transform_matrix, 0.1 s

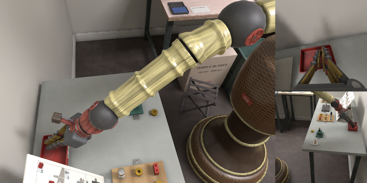R 1015 -39 44, 66 -24 -71, -34 -94 -1, 5. Camera 869 345 748, -24 -57 -79, -94 34 4
matrix: 0.665 -0.344 0.663 1.015 -0.251 -0.939 -0.236 -0.039 0.703 -0.010 -0.711 0.044; gripper: 0.005

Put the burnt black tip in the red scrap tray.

matrix: 0.665 -0.343 0.663 1.014 -0.250 -0.939 -0.235 -0.039 0.704 -0.010 -0.710 0.043; gripper: 0.000
